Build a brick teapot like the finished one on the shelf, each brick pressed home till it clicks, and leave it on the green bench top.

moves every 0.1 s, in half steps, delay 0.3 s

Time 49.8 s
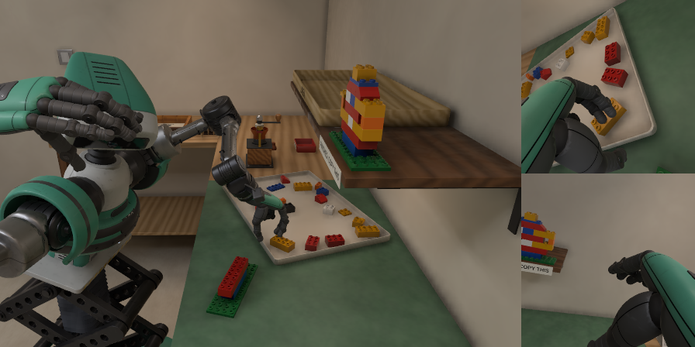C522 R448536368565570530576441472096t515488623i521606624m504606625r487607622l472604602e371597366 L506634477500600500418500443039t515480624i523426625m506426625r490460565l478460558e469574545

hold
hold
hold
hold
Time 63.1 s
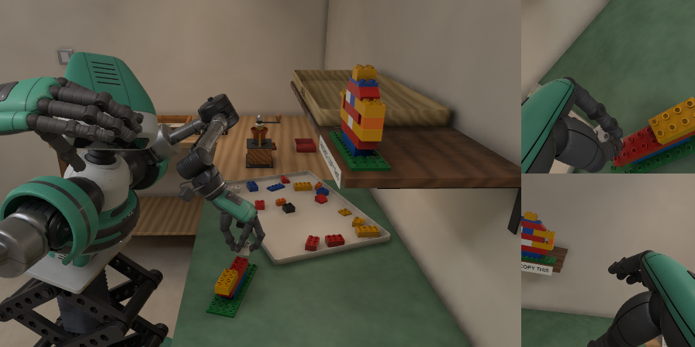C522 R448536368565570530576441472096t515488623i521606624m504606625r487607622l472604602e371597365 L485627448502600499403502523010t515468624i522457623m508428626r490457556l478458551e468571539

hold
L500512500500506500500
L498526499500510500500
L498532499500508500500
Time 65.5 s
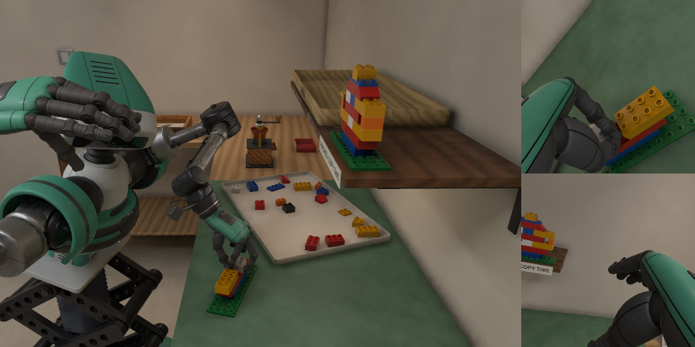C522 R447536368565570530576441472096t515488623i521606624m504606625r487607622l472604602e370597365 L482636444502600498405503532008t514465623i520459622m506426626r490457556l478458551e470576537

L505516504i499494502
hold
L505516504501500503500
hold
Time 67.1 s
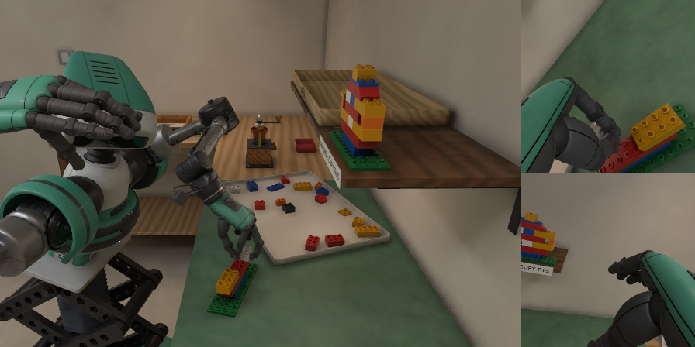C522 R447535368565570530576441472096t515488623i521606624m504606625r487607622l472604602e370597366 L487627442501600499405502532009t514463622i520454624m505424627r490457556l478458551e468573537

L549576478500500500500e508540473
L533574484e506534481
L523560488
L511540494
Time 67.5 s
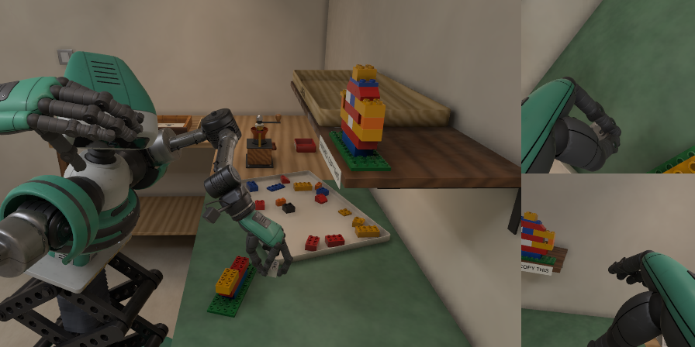C522 R448536368565570530576441472096t515488623i521606624m504606625r487607622l472604602e370597365 L502635436500600500405500532009t514463622i520454624m505424627r490457556l478458551e470579529

L504526500
L499518502
L500514500
hold
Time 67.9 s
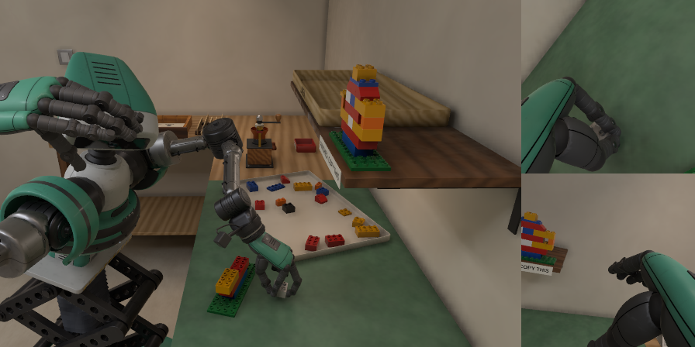C522 R448536368565570530576441472096t515488623i521606624m504606625r487607622l472604602e371597366 L507646434500600500405500532009t514463622i520454624m505423627r490457556l478458551e471585526

L500506500
Li501494502
Li502494502
hold
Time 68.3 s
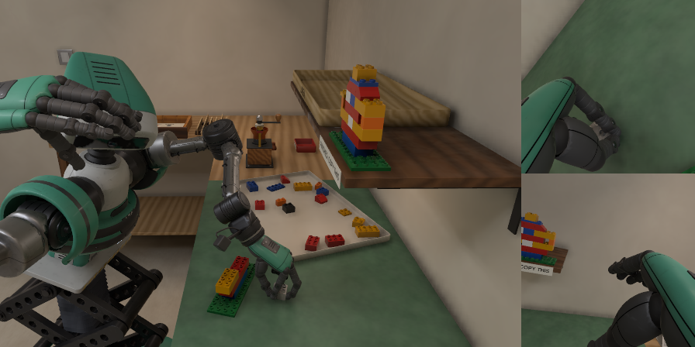C522 R447535368565570530576441472096t515488623i521606624m504606625r487607622l472604602e371597366 L507648434501600500405501532009t514463622i520454624m505424627r490457556l478458551e471587526

Lt501488495i500499500m500513497
L500502500t499500500i499503499m500500501
L501500498t499501500i499502499m500499500
L502498496t499501500i499500500m500498500
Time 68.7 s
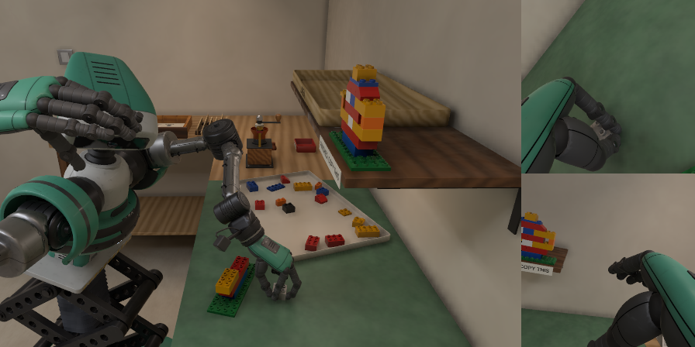C522 R448536368565570530576441472096t515488623i521606624m504606625r487607622l472604602e371597366 L507648434501600500405501532011t516463622i521450625m505424627r490457556l478458551e471587526

L503496497t500501500i500496501m500498500
L503494497t500502500i500495501m500498500
L503486497t500510501i500485501m501493499r500501504l500501503
L502478496t500515501i501474501m501490498r500501503
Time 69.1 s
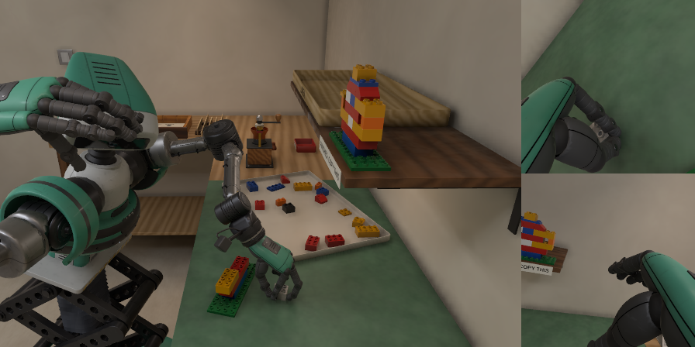C522 R448536368565570530576441472096t515488623i521606624m504606625r487607622l472604602e371597365 L507648434500600500405500532013t514466623i520453624m505421627r490457556l478458551e471587525

L502468501t501515501i501475500r500502507l501502506
L504466506t501510501i503482499m500497499r500501504l501501503
L505468513500494500500m500502500l500500503
L506478520500484500500i502496500m500504500r500500502l500500502
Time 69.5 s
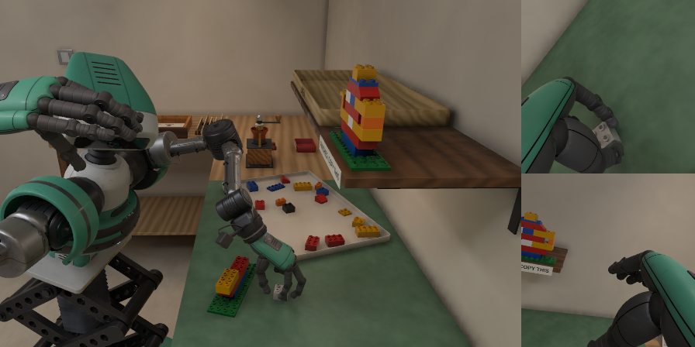C522 R448536368565570530576441472096t515488623i521606624m504606625r487607622l472604602e371597365 L508645433500600500405500532038t514477624i521435626m506413626r490458559l478459553e471586525

L508488521500482500500t500501500m500505500r500500502
L510494518500488500500m500505499r500500502
L508498512m500505500r500500502l501500501e499492508
L504500506m501504500
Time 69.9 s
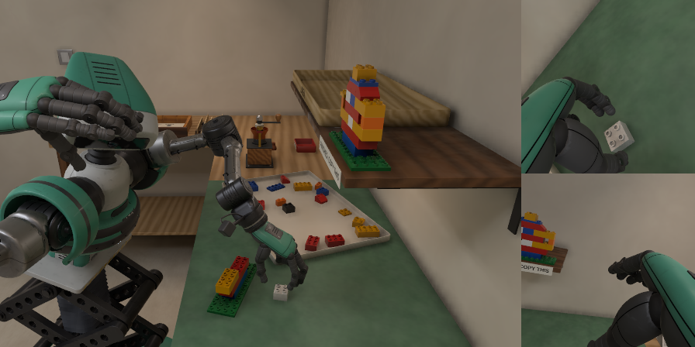C522 R448536368565570530576441472096t515488623i521606624m504606625r487607622l472604602e371597366 L509639436500600500403500525051t515484624i523422625m506414626r490459563l478460557e471584526

Lm501504500
Lm500502500l500501501
hold
L500502500t500498500i500503500m500503500
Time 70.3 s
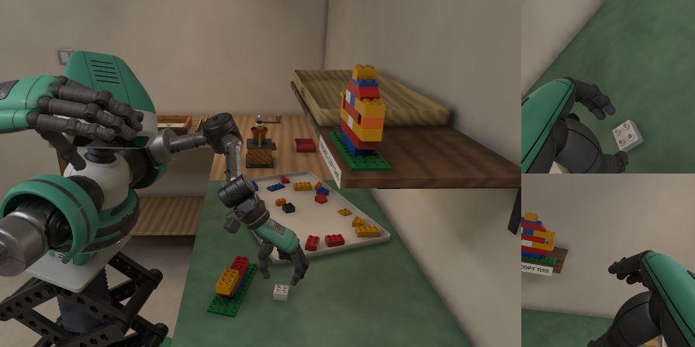C522 R448535368565570530576441472096t515488623i521606624m504606625r487607622l472604602e370597366 L510638438500600500402500522048t515484624i523422626m506420625r490459565l479460559e470582528

L503520499500498500500t500495500i500505500m500505500
L505540498500496500500i500505500m500505500
L503546497t500499500i500501500m500501500
L503536499t500493499i500504499m500504499l500500499
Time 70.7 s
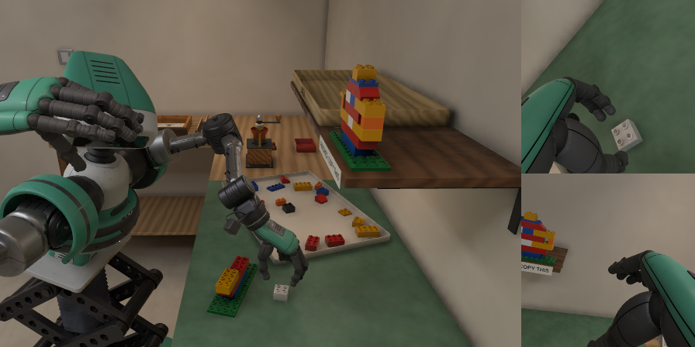C522 R448536368565570530576441472096t515488623i521606624m504606625r487607622l472604602e370597365 L510639438500600500402500522046t515484624i523423626m506423625r490459566l478461559e471583527

L500518500500500500500t500499500i500501500m500501500l501500500
Lt500495499i500504499m500503499
Lt500502500i500499500m500499500
hold
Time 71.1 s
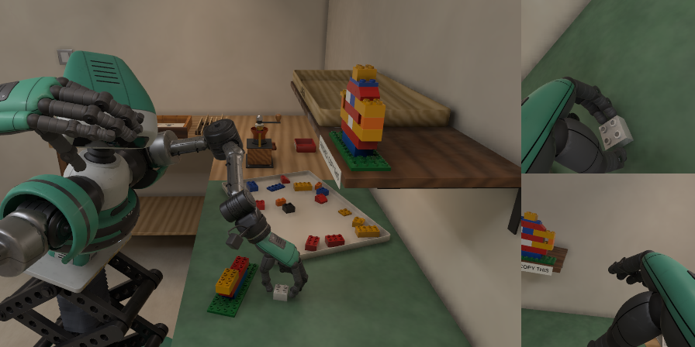C522 R448536368565570530576441472096t515488623i521606624m504606625r487607622l472604602e370597365 L511647437500600500402500520035t515478624i523428625m506428625r490459565l478461559e471586526

Lm500499501
Lt500497501i500504501m500504501
Li500504500
Lt500496500i500505500m500505500
Lt500495500i500506500m500506500
Lt500499500i500501500m500501500
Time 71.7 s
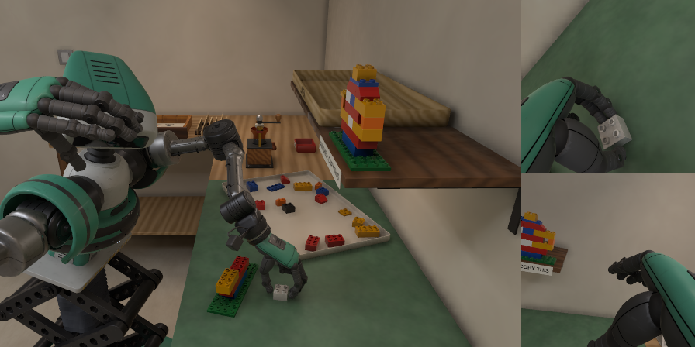C522 R448536368565570530576441472096t515488623i521606624m504606625r487607622l472604602e370597365 L511648437500600500402500520036t515479624i523428625m506427625r490459566l479461559e471587526

Lt501487497i499505499m500506498r500500499l500500499
Lt502474492i499510497m499510495r500500497l500500498
Lt503467487i498515495m499515493l500500497
L496486500t503469488r500500497
